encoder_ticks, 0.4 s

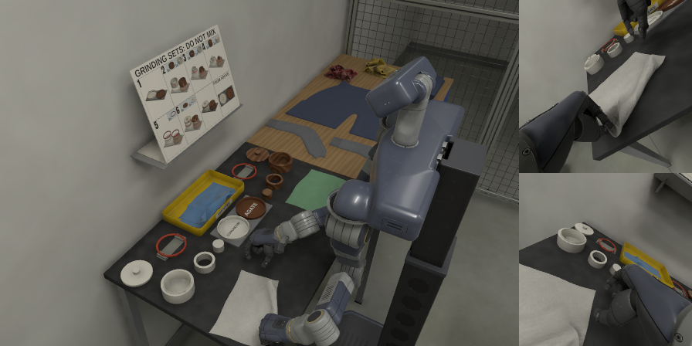R joints -49 28 -26 88 -27 -91 71, 358 193 79, 11 17 -98, 99 0 11, 24, tips 15 19 125, 15 74 126, 6 43 74, -10 41 66, -21 39 59. L joints 87 -15 8 120 49 -104 -82, 199 382 29, 14 0 -99, -99 0 -14, 0, tips 4 -44 123, 18 -46 124, 6 -45 64, -10 -43 57, -22 -41 51. Torso joints 604. Base. Camera -92 982 1170, 38 -68 -63, -87 -49 1
1490,2368,1752,3051,1744,1009,2859,24,15,19,125,15,74,126,6,43,74,-10,41,66,-21,39,59,3036,1879,2144,3416,2603,863,1116,0,4,-44,123,18,-46,124,6,-45,64,-10,-43,57,-22,-41,51,604,0,0,2048

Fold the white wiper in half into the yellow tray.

1490,2368,1752,3051,1744,1009,2859,24,15,19,125,15,74,126,6,43,74,-10,41,65,-21,40,59,3036,1879,2144,3416,2603,863,1116,27,16,-17,124,15,-75,125,6,-44,73,-10,-41,63,-21,-39,57,604,0,0,2048
